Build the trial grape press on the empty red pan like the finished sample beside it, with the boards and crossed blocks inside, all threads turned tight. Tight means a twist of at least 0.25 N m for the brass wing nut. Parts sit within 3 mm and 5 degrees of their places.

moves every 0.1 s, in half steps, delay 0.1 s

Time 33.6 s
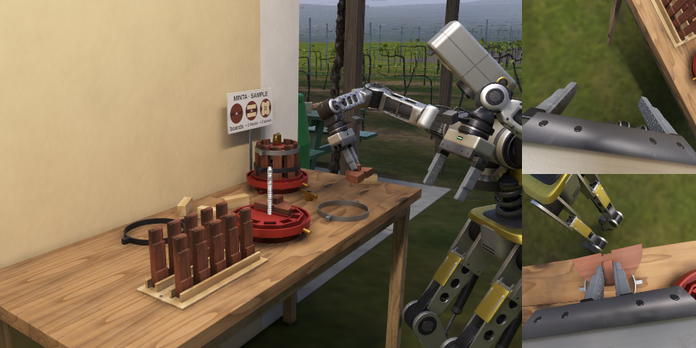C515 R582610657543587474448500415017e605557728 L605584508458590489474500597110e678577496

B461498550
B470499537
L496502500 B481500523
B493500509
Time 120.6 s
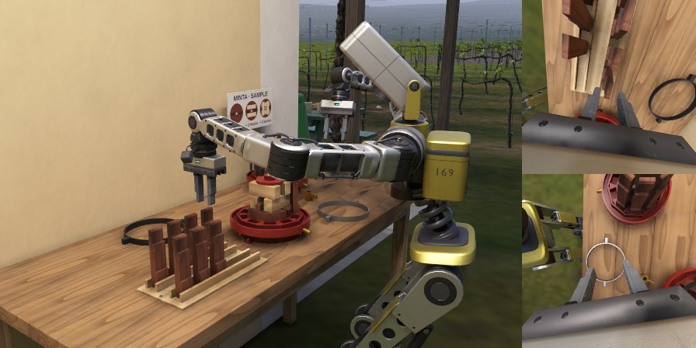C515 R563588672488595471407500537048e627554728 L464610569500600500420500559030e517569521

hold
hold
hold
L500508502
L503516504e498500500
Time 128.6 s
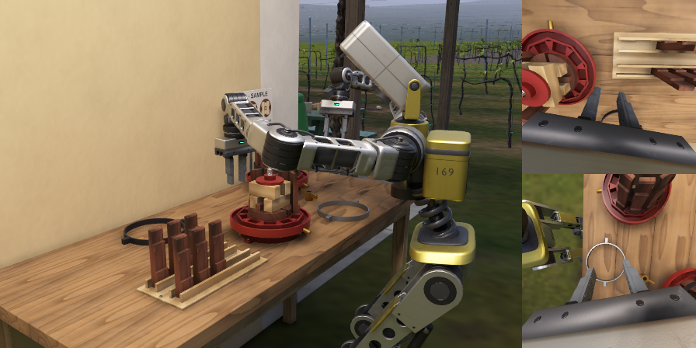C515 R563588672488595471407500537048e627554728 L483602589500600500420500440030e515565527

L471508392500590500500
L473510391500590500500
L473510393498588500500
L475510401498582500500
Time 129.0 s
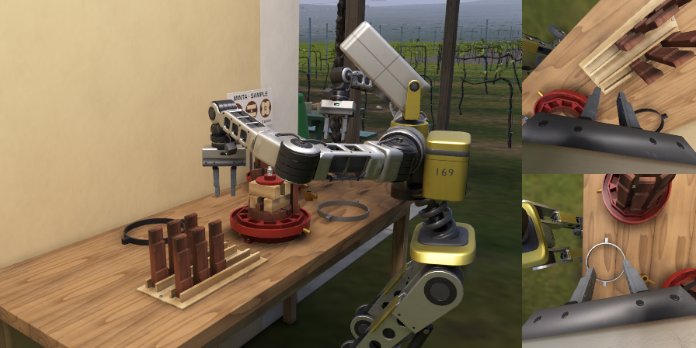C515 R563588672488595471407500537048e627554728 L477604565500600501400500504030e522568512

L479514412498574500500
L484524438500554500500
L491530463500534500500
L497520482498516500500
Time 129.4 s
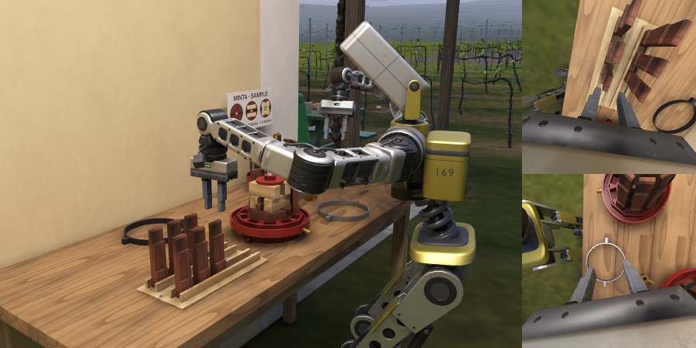C515 R563588672488595471407500537048e627554728 L473608547500600500416500554030e528571504

L499506496
hold
L500500502500500500500
hold
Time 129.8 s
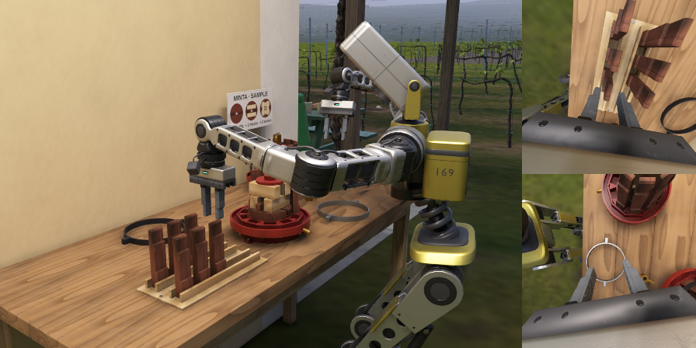C515 R563588672488595471407500537048e627554728 L472610545500600500420500560030e529572503

hold
L500506502
L503514504
L505524503
L505528503
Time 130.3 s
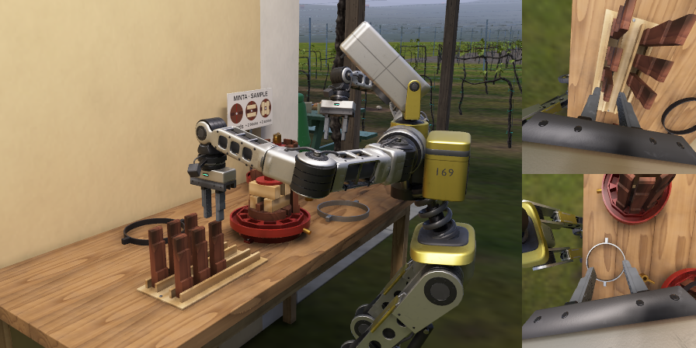C515 R563588672488595471407500537048e627554728 L473612545500600500420500560030e529572503

L500530502
L500530500
L500520500
L500508500500500502470
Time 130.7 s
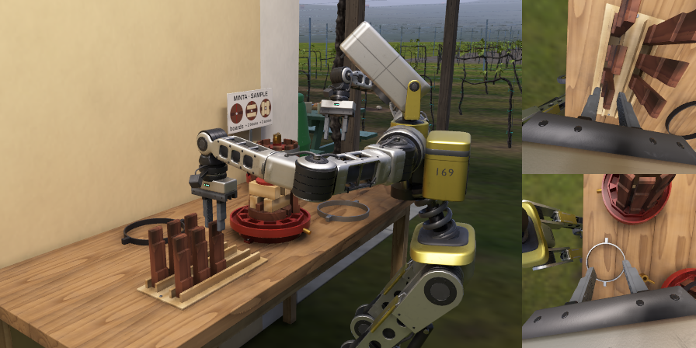C515 R563588672488595471407500537048e627554728 L473619545500600500420500560030e529574502

hold
hold
hold
L498498500
L500478500
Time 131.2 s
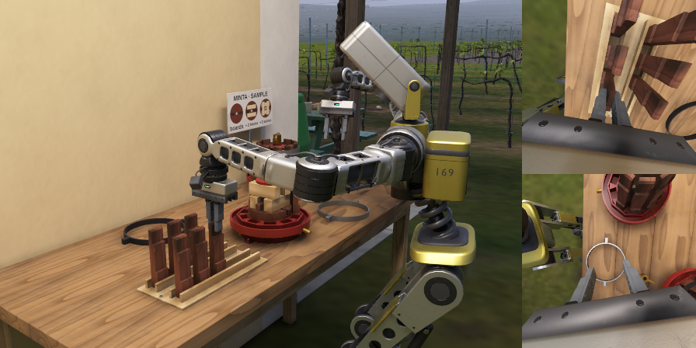C515 R563588672488595471407500537048e627554728 L473619545500600500420500560011e530574502

L502454502
L511440512500498500500
L521440526500496498500e494476509
L545454552500494498500
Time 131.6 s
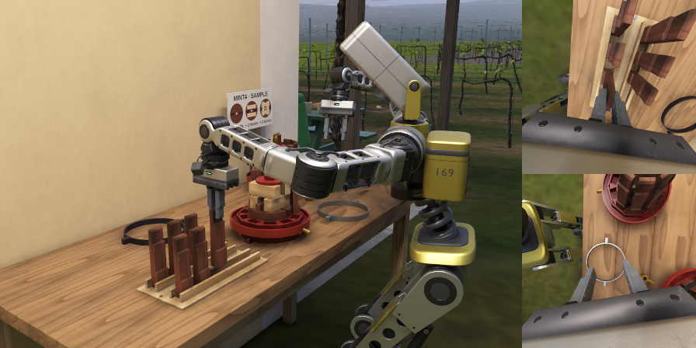C515 R563588672488595471407500537048e627554728 L474609547499600500419500559011e529572503

L566472577500490500500
L578482589500488500500
L581482592502488500500
L581484592502488500500
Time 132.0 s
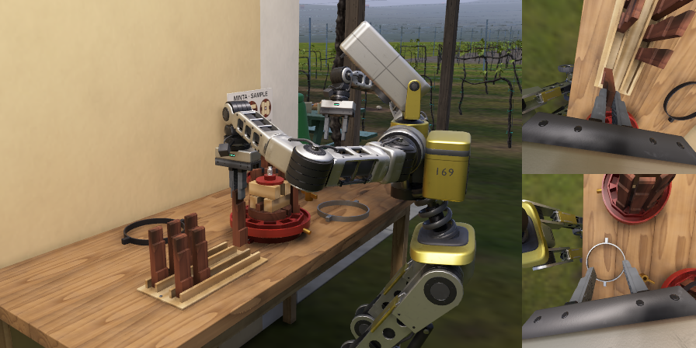C515 R563588672488595471407500537048e627554728 L489603564499600500415500553011e527569505

L581486594502488498500e472476544
L581490594502490498500
L581492594500490500500
L583496594500488500500
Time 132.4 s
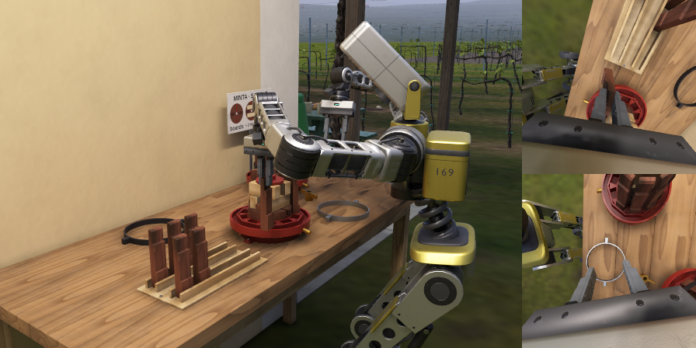C515 R563588672488595471407500537048e627554728 L507600584499600500411500545011e521565514

L581500594502488498500
L579504593502490498500e474472587
L574506587502490500500
L565504573502490500500
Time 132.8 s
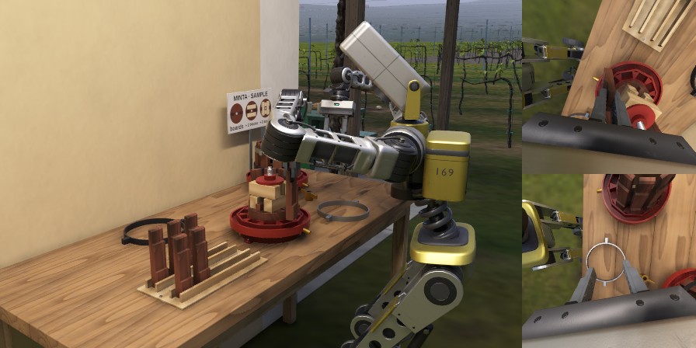C515 R563588672488595471407500537048e627554728 L524601605499600499407500538011e514559532

L553504561502492498500
L537504546500494500500
L526502532500496500500
L516500519
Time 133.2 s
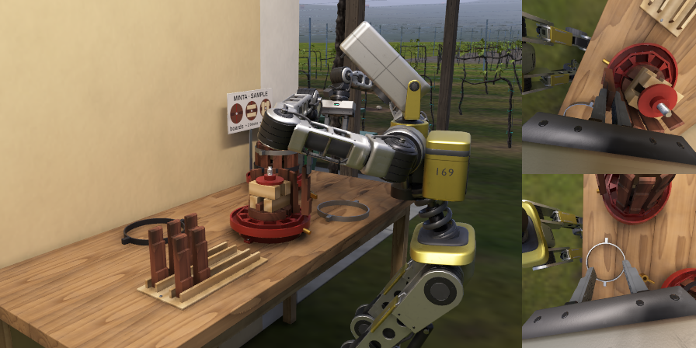C515 R563588672488595471407500537048e627554728 L535602617499600499406500533011e512556548

L508500511
L503500504
hold
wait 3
L479506506500498500500
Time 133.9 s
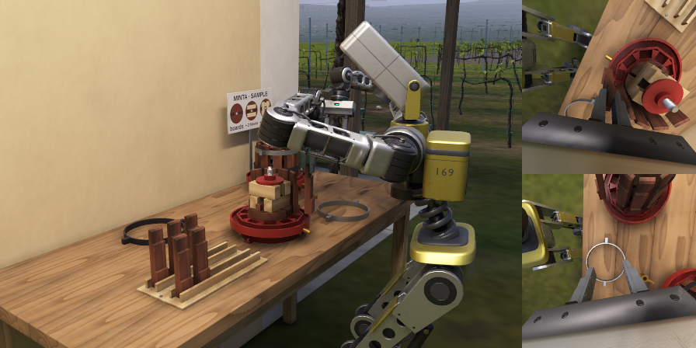C515 R563588672488595471407500537048e627554728 L536602619500600500405500532011e512555551

L458514514
L454514515
L462512514
L475508509
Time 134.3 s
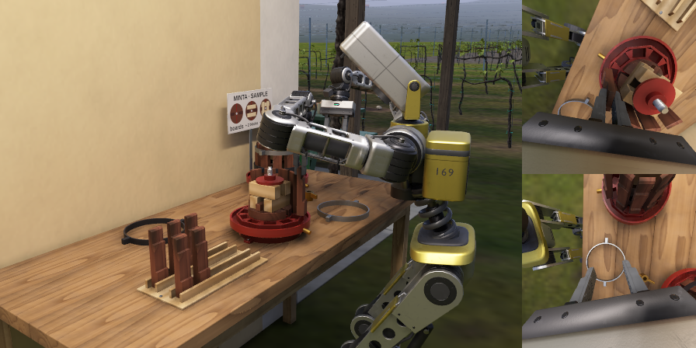C515 R563588672488595471407500537048e627554728 L529604621500600500405500531011e511558552

L487510505
L496516503
L500524500
L500526500
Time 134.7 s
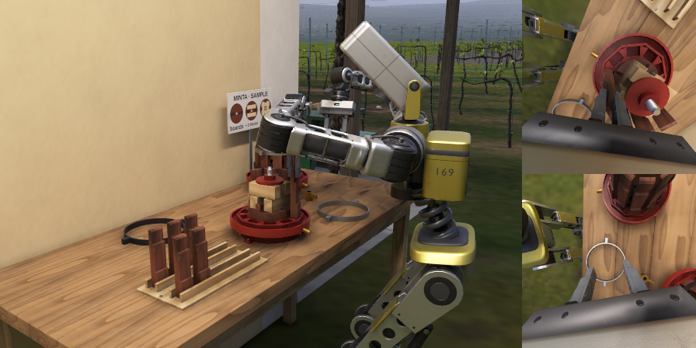C515 R563588672488595471407500537048e627554728 L526607622500600500405500531011e511560552

L498524500
L498516500
hold
hold
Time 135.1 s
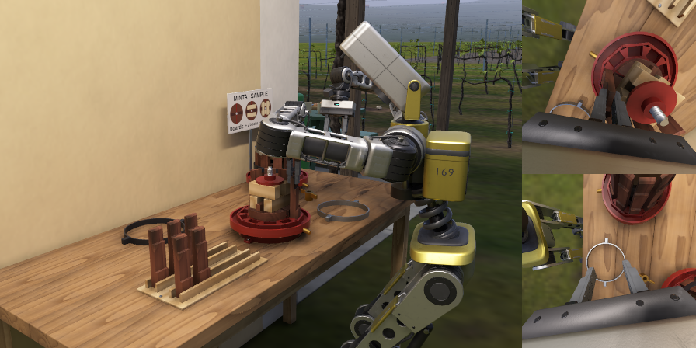C515 R563588672488595471407500537048e627554728 L526611622500600500405500532011e510562552

L500502500498500500512
hold
L500502500500500500500
L500500500
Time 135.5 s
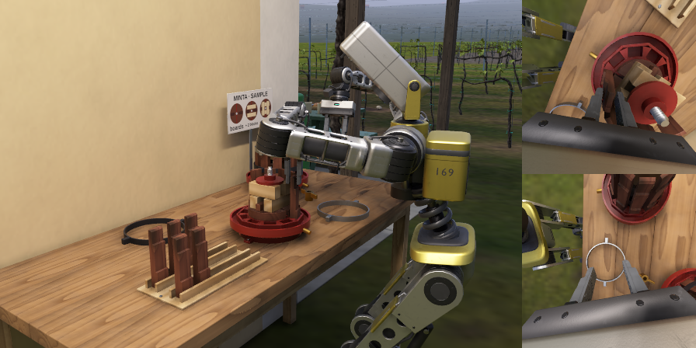C515 R563588672488595471407500537048e627554728 L526612622500600499405500532023e510562552

L500486500
L500464500
L495448495500494500500
L488442488500480500500
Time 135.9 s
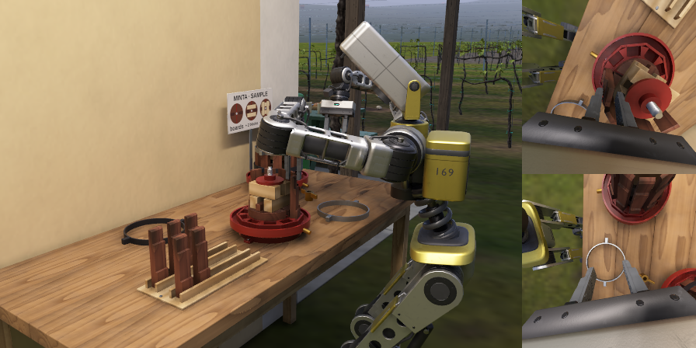C515 R563588672488595471407500537048e627554728 L525607622500600500405500531023e511560552

L468452472500460500500
L445478449500436500500e509484443
L431500436500422500500
L425508429500414500500
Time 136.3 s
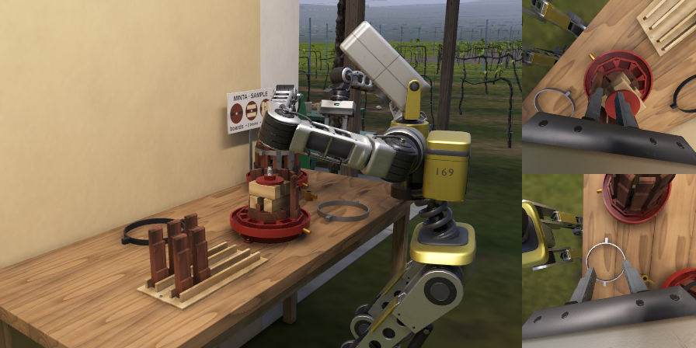C515 R563588672488595471407500537048e627554728 L517599614500600500400500494023e512556545

L423510429500412500507
L423508429500412500500
L421508428500412500500
L421508428498412500500
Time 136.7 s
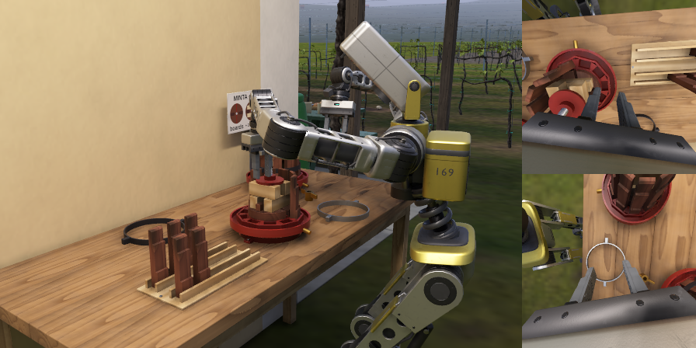C515 R563588672488595471407500537048e627554728 L500601598501600500425501433030e515558530

L423510429498412500500
L423510429500412500500e514504467
L423508427500412500500e512500475
L423508427498412500500
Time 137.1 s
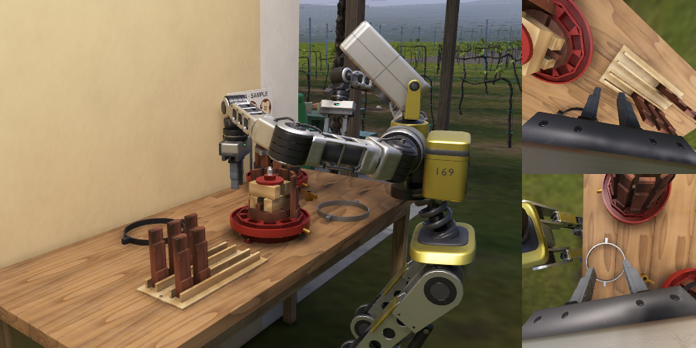C515 R563588672488595471407500537048e627554728 L483603582501600500484501401030e518560522

L423510429498412502500
L423510429500412502500
L428510433500416500500
L433512440500424500500
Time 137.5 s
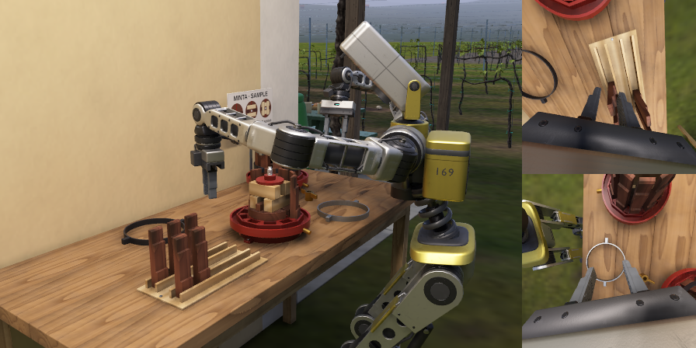C515 R563588672488595471407500537048e627554728 L466605567500600501549500413030e519561519

L446518453498440500500
L466528470498460500500
L483526485500478502500
L493514493500492502500
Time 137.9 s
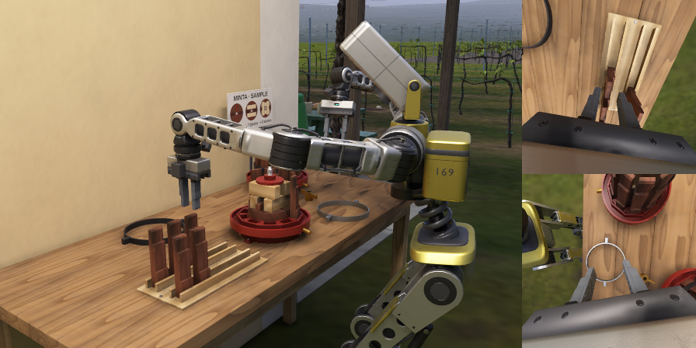C515 R563588672488595471407500537048e627554728 L456610558501600500579499439030e517563522

hold
hold
L500498502500500500500
hold
hold
